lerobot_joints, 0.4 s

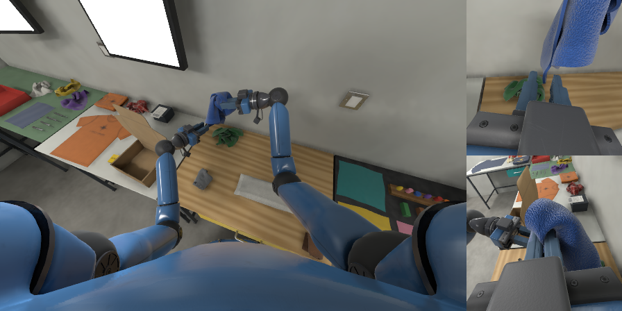R joints -6 36 91 62 -85 -49, 656 40 1231, 26 91 -32, 96 -27 1, 8. L joints 9 9 105 56 -58 -51, 648 144 1104, 77 -59 -22, -61 -79 0, 23. Torso joints 748. Base. Head 0 56. Camera 102 0 1662, 56 0 -83, 0 -100 0
{"right_j1.pos": -5.7, "right_j2.pos": 36.4, "right_j3.pos": 90.5, "right_j4.pos": 62.4, "right_j5.pos": -85.1, "right_j6.pos": -48.8, "right_grip.pos": 8, "left_j1.pos": 8.7, "left_j2.pos": 9.1, "left_j3.pos": 104.9, "left_j4.pos": 55.7, "left_j5.pos": -58.1, "left_j6.pos": -51.0, "left_grip.pos": 24, "t1.pos": 747.8, "forward.pos": 0.0, "left.pos": 0.0, "turn_left.pos": 0.0, "pan.pos": 0.0, "tilt.pos": 56.0}

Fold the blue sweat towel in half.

{"right_j1.pos": -5.7, "right_j2.pos": 36.4, "right_j3.pos": 90.4, "right_j4.pos": 62.6, "right_j5.pos": -85.2, "right_j6.pos": -48.9, "right_grip.pos": 5, "left_j1.pos": 6.4, "left_j2.pos": 13.2, "left_j3.pos": 98.3, "left_j4.pos": 56.1, "left_j5.pos": -56.5, "left_j6.pos": -52.5, "left_grip.pos": 24, "t1.pos": 747.9, "forward.pos": 0.2, "left.pos": 0.0, "turn_left.pos": 0.0, "pan.pos": 0.1, "tilt.pos": 56.0}
